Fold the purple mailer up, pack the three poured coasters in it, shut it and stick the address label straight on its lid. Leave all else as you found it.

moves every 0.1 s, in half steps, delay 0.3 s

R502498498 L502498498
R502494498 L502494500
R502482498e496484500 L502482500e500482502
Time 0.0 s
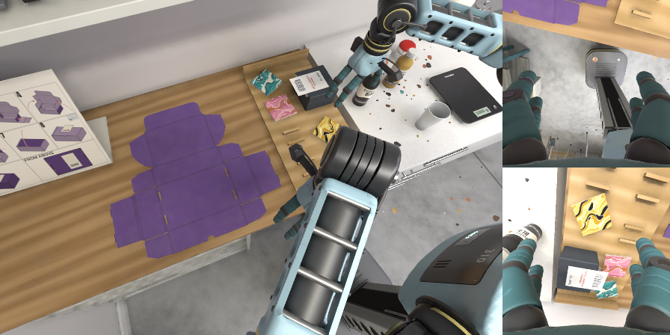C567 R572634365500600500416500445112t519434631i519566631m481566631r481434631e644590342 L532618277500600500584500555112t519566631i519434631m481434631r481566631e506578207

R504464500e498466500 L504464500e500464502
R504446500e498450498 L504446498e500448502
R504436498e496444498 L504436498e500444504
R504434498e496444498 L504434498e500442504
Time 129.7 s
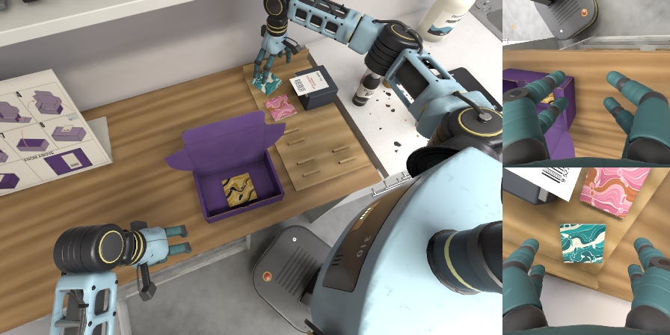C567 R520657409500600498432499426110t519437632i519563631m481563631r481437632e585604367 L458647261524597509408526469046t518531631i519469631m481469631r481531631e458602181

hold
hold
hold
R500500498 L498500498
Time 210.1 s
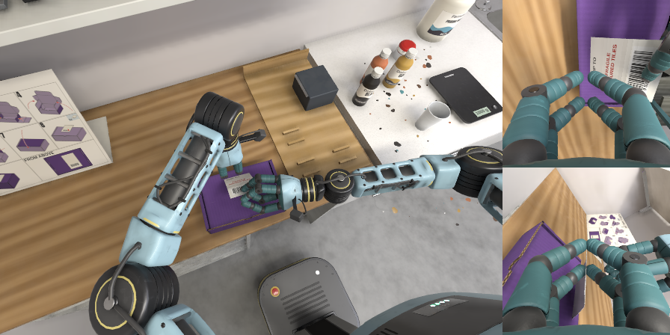C567 R500646291401513493485414549000t518494630i519507630m481506631r481493631e629625299 L488644312499600503529503404003t519509631i519489631m481491631r481509631e462600240

hold
R502506498500506500500 L504510498500504500500
R500514496500510498500 L503522494500506500500
R500520496496510496500 L501536494
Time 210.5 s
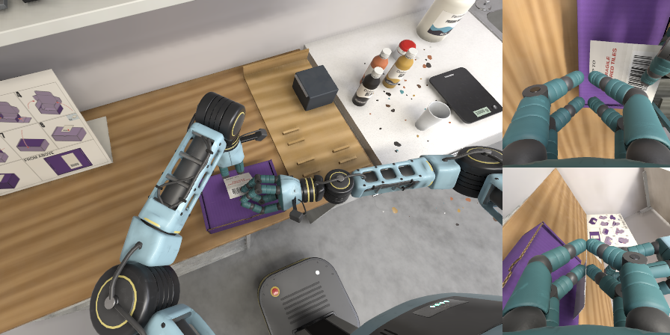C567 R499646291401513493485414549000t518494630i519507630m481506631r481493631e629625299 L489644312499600503530503405004t519510631i519490631m481491631r481510631e462600240

R500520496489506495500 L502544496
R501520494477502493500t500502499 L502548498
R503518492469500492500 L502550498
R503516492463500490500 L502548498
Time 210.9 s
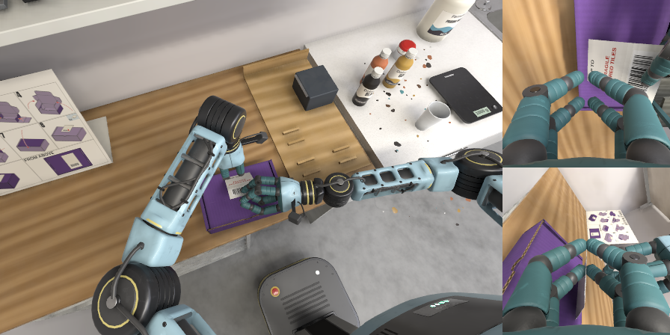C567 R499648291401514496486415550000t518494630i519507630m481506631r481493631e629627298 L489647312499600503527503404004t519510631i519490631m481491631r481510631e462602239

R503512494463500490500 L502544498
R502508498473500493500 L502538498
R500502502 L502532498
R500500504 L502526498
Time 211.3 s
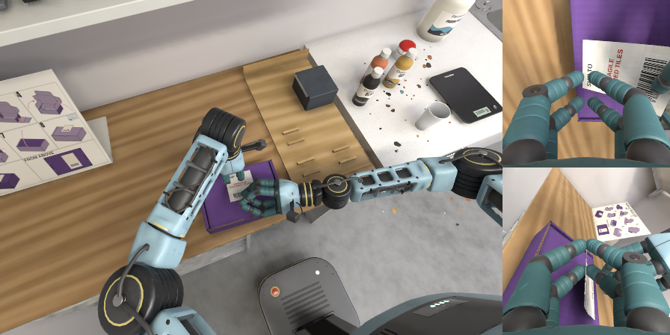C567 R499651290402518495483424563000t518494630i519507630m481506631r481493631e628626299 L489656312499600503527503404004t519510631i519490631m481491631r481510631e462605239

L502520498
L502514498
L502510498
L502508498
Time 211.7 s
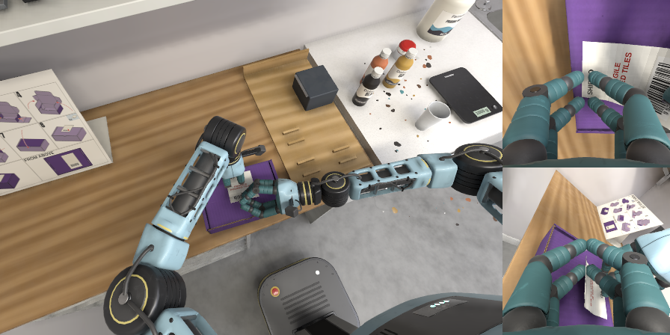C567 R499653290402521493480433571000t518494630i519507630m481506631r481493631e628624300 L489662312499600503527503404004t519510631i519490631m481491631r481510631e463608238

hold
Lt500501501
Lr500501501
hold
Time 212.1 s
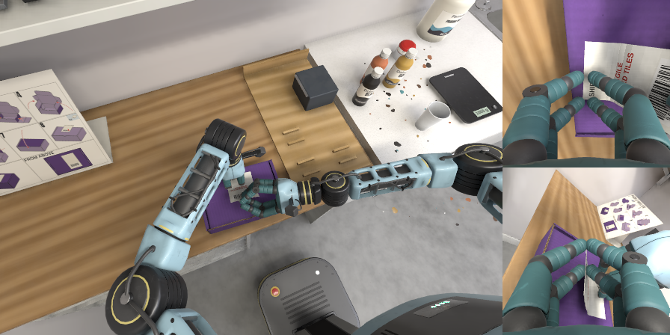C567 R499653291402521493480433571000t518494630i519507630m481506631r481493631e627624300 L489664312499600503527503404003t519509630i519490631m481490631r481509631e463608238

hold
R502494504t500501500i500498499m500497499r500503499
R503490506t500494500i500504500m500503499r500498499 Lt500502501r500502501
R505488493500498502500t500487501i500512501m500509500r500492500 Lm500499500
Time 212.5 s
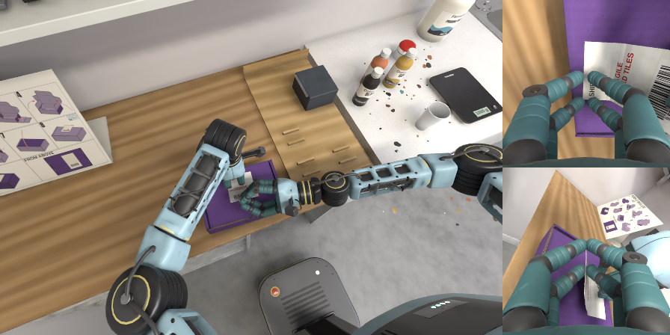C567 R499653291402521493480433571000t518494630i519507630m481506631r481493631e627624300 L489664312499600503527503404003t519509631i519490631m481491631r481509631e463608238

R508490479498496502500t500486501i500514501m500511501r500490500
R508492469498496504500i500511501m500510501r500491500
R508494467t500496500i500505500r500493499 Lt500501501
R508496469t500500499i500501500
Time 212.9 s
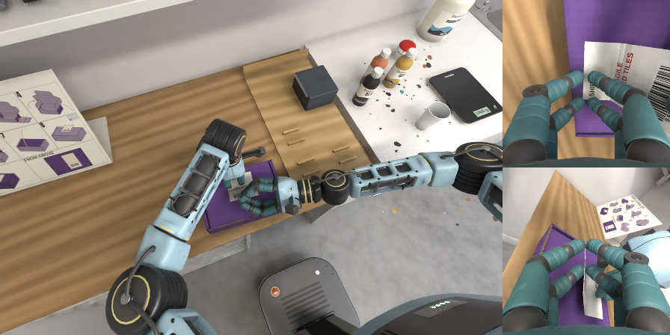C567 R499652291402520493480433571005t518489630i519510630m481508630r481490631e628623301 L489664312499600503527503404003t519509631i519490631m481491631r481509631e463608238

R509498471t500501500i500499500e504498502 Lm500501500
R509498473t500501500e504496502 Lr500502502
R509498475t500501500r500501500e502496502
R506500479i500499500r500502501e502500500 Lr500503502
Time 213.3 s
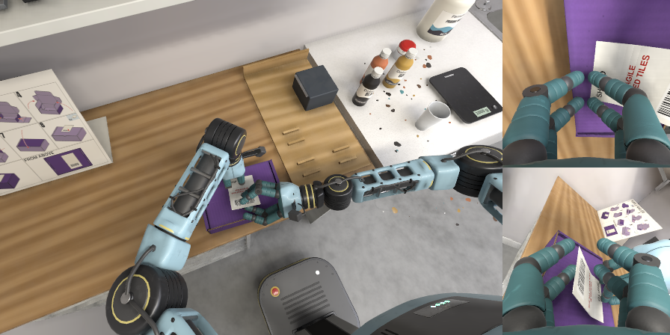C567 R501651287402519491480433571024t518480631i519520631m481518631r481481631e629625300 L489664312499600503527503404003t519509631i519490631m481490631r481509630e463608238

Rt500501500e500502500
Rt500501500i500499500 Lt500502501
Rr500501500 Lr500504502
hold
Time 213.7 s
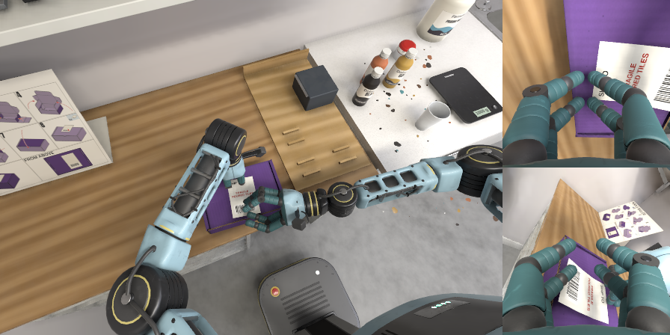C567 R502651282402519491481433571022t518481631i519519631m481518631r481480631e630624300 L489664312499600503527503404003t519509631i519490631m481490631r481508631e463608238

hold
Lr500504502
Lt500503501r500505502
R500500500
hold
hold
Lr500505502
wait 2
L507498495506502501500t500502500
L513490492512504503500r500506502
L527488487519508506500e481494478
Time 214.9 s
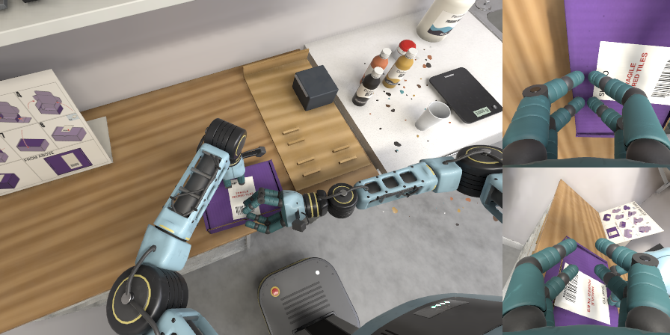C567 R502651282402519491480433571021t518482631i519518631m481518631r481482631e629625300 L489663312499600503527503404004t519510631i519490631m481491631r481509631e463608238

L532488482523510505500t500501500
L528496483519510504500t500499500r500498499
L519504488t500498500r500496499
L509508495
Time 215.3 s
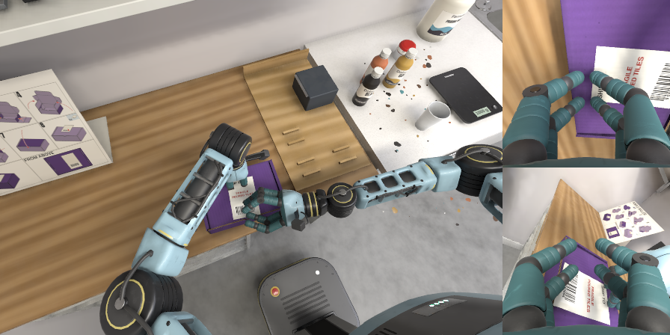C567 R502651282402519491480433571021t518482631i519518631m481518631r481482631e629625300 L491662311497599510524511404006t518512631i519490631m481491631r481514633e461608236

L504506500r500497499
L500504502
L498502502500498500500
L498502504500496500500
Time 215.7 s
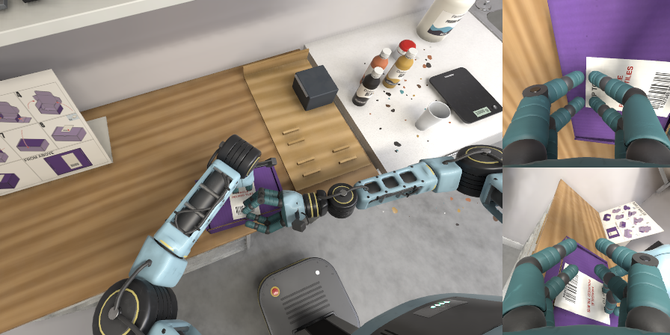C567 R502651282402519491480433571021t518482631i519518631m481518631r481482631e629625300 L494663310496599517521517404004t518510631i519490631m481491631r481511632e460608233

L497504506
R500500500 L495504507500494500500
L495504507
hold
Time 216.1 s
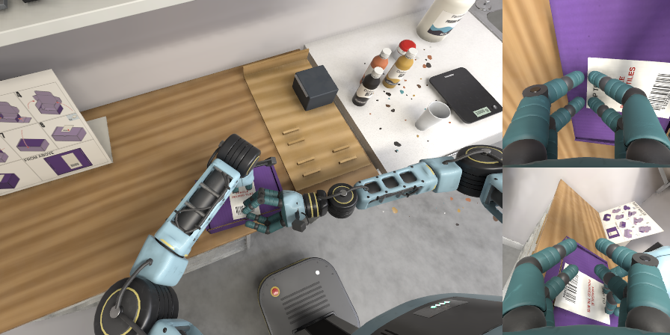C567 R502651282402519491480433571021t518482631i519518631m481518631r481482631e629625300 L494663310496599516522517404004t519510631i519490631m481491631r481510631e460609234

L498504504
hold
Lt500501500
hold
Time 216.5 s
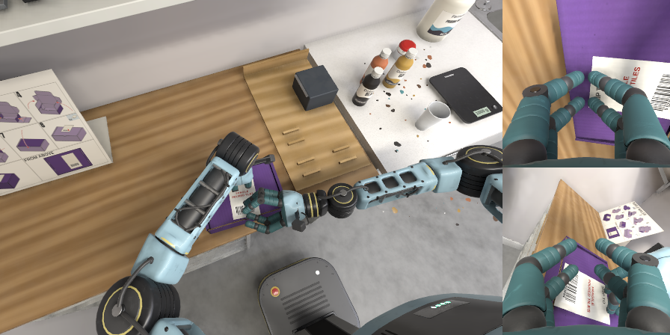C567 R502651282402519491480433571021t518482631i519518631m481518631r481482631e629625300 L494663311496599516524516404004t519509631i519490631m481491631r481510631e460609234

L500504500
R509504493504498502500t500496500i500504500m500504500r500496500 L498498500498498500500
R526510483512498503500 L496490498496498500500
R541516473521496506500m500504500r500496500 L479482492488496497500
R548520466525496507500 L453478479479492494500
R543524471527496507500 L426484469477490495500
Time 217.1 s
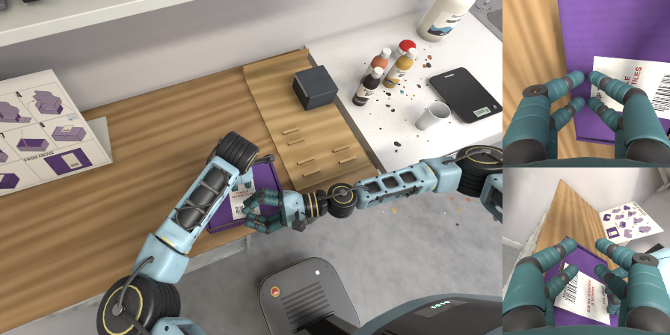C567 R502651282402519491480432571021t518481631i519519631m481519631r481481631e630625300 L493663311496599516524516404004t519510631i519490631m481491631r481509631e461609235

R530532482525498507500 L407494463
R518538496525498507500 L412506468492496499500
R509542505525500507500 L437514477
R505536507521500506500 L466518488
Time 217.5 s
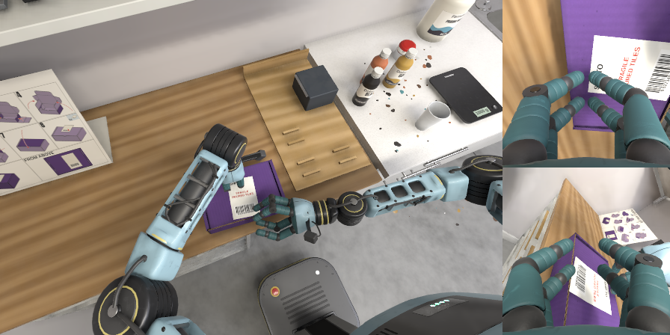C567 R509654278402516491482423561028t518478631i519522631m481522631r481478631e637630295 L487661309498600506528507404004t519510631i519490631m481491631r481510631e459607234

L487516493
R504510504 L498512496
R504502500 L502508498
L502506498
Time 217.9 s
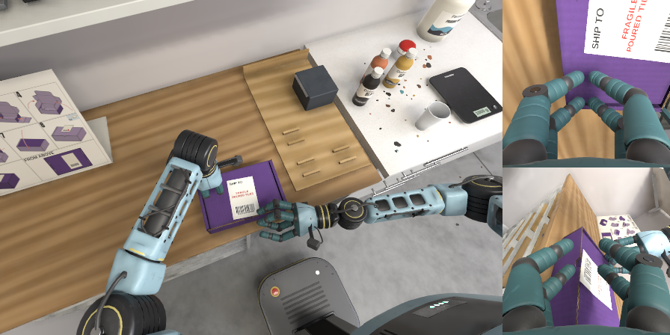C567 R511661278401513492484415550028t518478631i519522631m481522631r481478631e640638287 L475662304499600503530503405004t519510631i519490631m481491631r481510631e456607229

hold
Lt500499500i500501500
Lm500499500
hold
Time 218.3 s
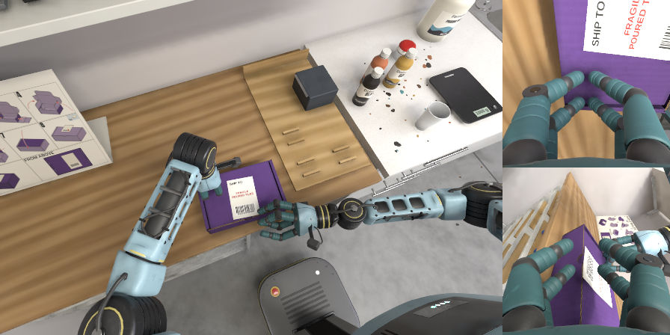C567 R511662278401513492485413548028t518478631i519522631m481522631r481478631e641639285 L474664304499600503530503405004t519510631i519490631m481491631r481510631e456607228

hold
R500498500
R498496504
R497494508
R495494511 Lr500501500
R497496510 Li500502500
R497498508
R499498506
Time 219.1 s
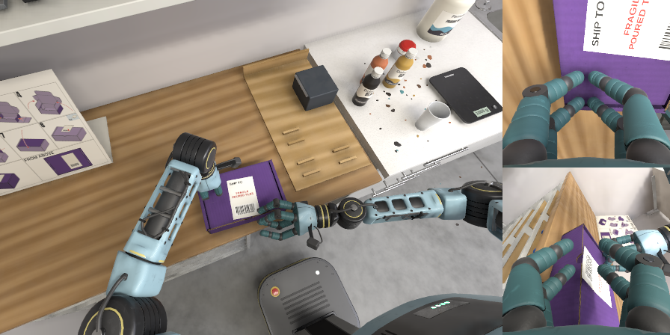C567 R511661279401513493485413548028t518478631i519522631m481522631r481478631e640639285 L474664304499600503530503405004t519510631i519490631m481490631r481509631e456607228

R499498506
R499498506
R499500506
R499500506
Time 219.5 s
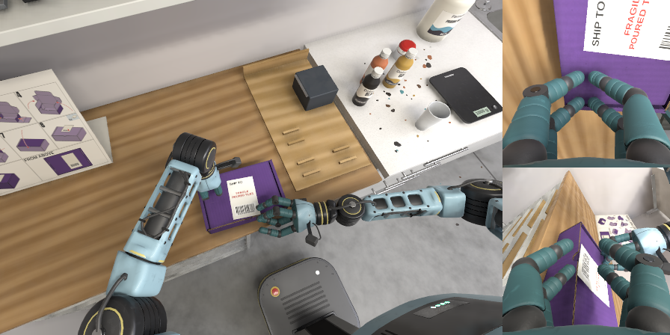C567 R510661280401513493485414548028t518478631i519522631m481522631r481478631e640639286 L474664304499600503530503405004t519510631i519490631m481490631r481510631e456607228

R499500506
R499500506
Lt500500501
R500500500 L500500500500500500500
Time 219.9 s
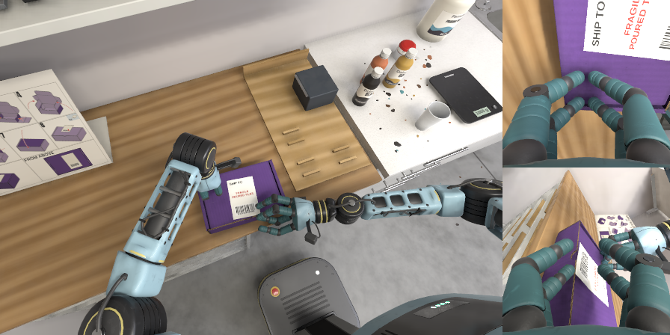C567 R510661281401513492485414548028t518478631i519522631m481522631r481477631e639638286 L474664304499600503530503405003t519510631i519490631m481490631r481510631e456607228

Rr500502500 Li500501501m500501501
Lm500501500
Rr500502499 Lt500501500i500499500
Rr500502499 Lt500501500
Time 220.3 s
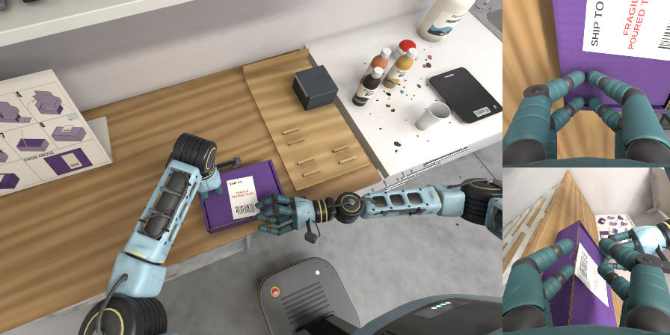C567 R510661282401513492485414548028t518478631i519522631m481522631r481476631e639638287 L474664304499600503530503405002t519509631i519491631m481490631r481510631e456607228

hold
R500498498498500500500r500502500 Lm500499500
R495498493490500497500 L502504498
R486496486479500494500 L502508498t500502500
R472494485469500492500r500502500
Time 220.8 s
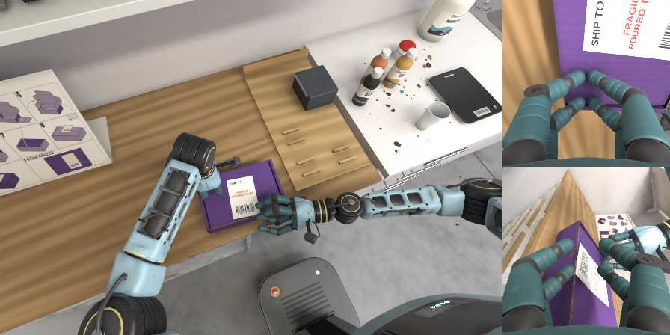C567 R510661282401513493485414548028t518478631i519522631m481522631r481477631e639638287 L474664304499600503530503405003t519509631i519491631m481491631r481510631e456607228

R464494488465500490500r500499500 L500510498
R461494497465500490500
R466496504471500491500 Lr500499501
R478498505481500492500
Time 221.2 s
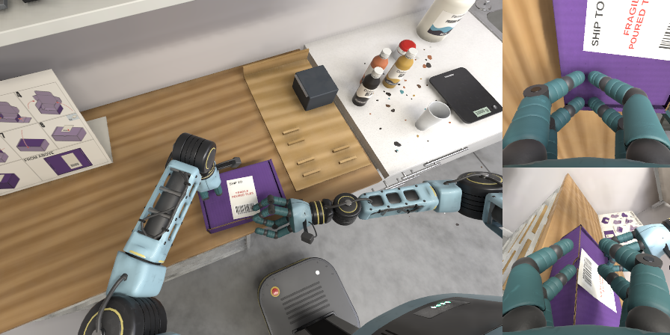C567 R507660280402515491482421559028t518478631i519522631m481522631r481479631e637636289 L474664304499600503530504405003t519510631i519491631m481490631r481510631e456607228

hold
Lt500501501
Lt500501501
hold
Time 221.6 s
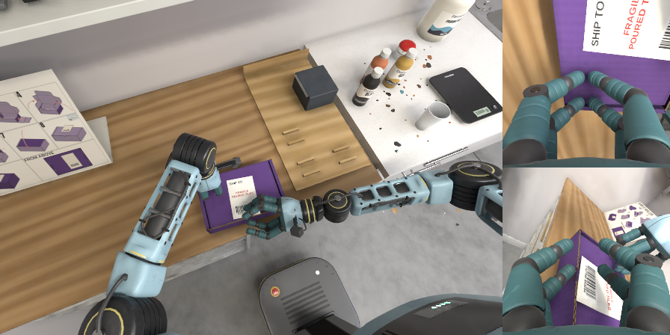C567 R502660280402519488479432570028t518478631i519522631m481522631r481477631e630632294 L474664304499600503530504405004t519510631i519490631m481490631r481510631e456607228

L500510498
R498500502
R499500506
R497500508
R497500508
